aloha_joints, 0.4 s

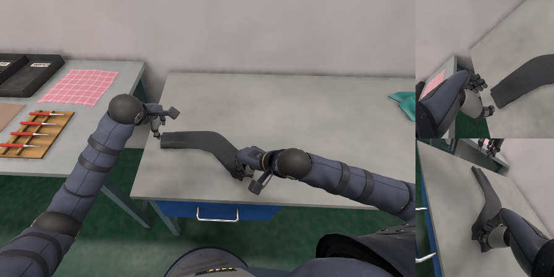R joints 8 61 -39 137 28 -60 37, 383 -192 818, 4 2 -100, 90 44 4, 0, tips 16 40 125, 22 51 126, 7 50 125, -13 47 122, -28 49 109. L joints 38 15 -38 106 19 -92 30, 563 62 899, 3 -1 -100, -97 24 -3, 46, tips 15 -16 124, 21 -77 125, 4 -78 126, -12 -78 122, -28 -80 110. Torso joints 670. Base. Head -12 52. Camera 123 -16 1374, 60 -13 -79, -21 -98 0
[0.669, 0.262, -0.655, 1.856, 0.328, -1.600, 0.521, 0.48, 0.015, -0.016, 0.124, 0.021, -0.077, 0.125, 0.004, -0.078, 0.126, -0.012, -0.078, 0.122, -0.028, -0.080, 0.110, 0.147, 1.069, -0.673, 2.385, 0.488, -1.049, 0.641, 0.00, 0.016, 0.040, 0.125, 0.022, 0.051, 0.126, 0.007, 0.050, 0.125, -0.013, 0.047, 0.122, -0.028, 0.049, 0.109, 0.670, 0.000, 0.000, 0.000, -0.209, 0.907]

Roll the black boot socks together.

[0.670, 0.262, -0.655, 1.856, 0.328, -1.600, 0.521, 0.48, 0.015, -0.016, 0.124, 0.021, -0.077, 0.125, 0.004, -0.078, 0.125, -0.012, -0.078, 0.122, -0.028, -0.080, 0.110, 0.376, 0.967, -0.710, 2.338, 0.723, -1.345, 0.567, 0.00, 0.022, 0.085, 0.096, 0.018, 0.024, 0.111, 0.005, 0.038, 0.119, -0.013, 0.047, 0.122, -0.028, 0.049, 0.109, 0.670, 0.000, 0.000, 0.001, -0.207, 0.906]
